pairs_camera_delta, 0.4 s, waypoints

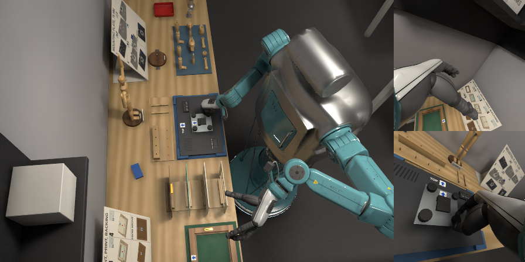R 57 -86 1761, -1 46 89, -91 -37 18, 7, tips 9 31 124, 17 62 125, 6 44 67. L 94 237 982, -88 17 44, -1 -94 34, 96, tips 15 12 123, 21 -106 124, 4 -106 125. Base. Camera 1591, 3 -44 -90

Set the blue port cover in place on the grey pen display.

R: position x=+2 y=-2 z=+1 rotation rx=-0.1 ry=+8.2 rz=+15.8 grip=-7 thumb thumb_x=+15 thumb_y=+30 thumb_z=-13 index index_x=+4 index_y=-30 index_z=-15 middle middle_x=+0 middle_y=+1 middle_z=-4 | L: position x=+1 y=-1 z=+0 rotation rx=+0.0 ry=+0.1 rz=-0.1 | base forward=+0 left=+0 turn_left=+0.0
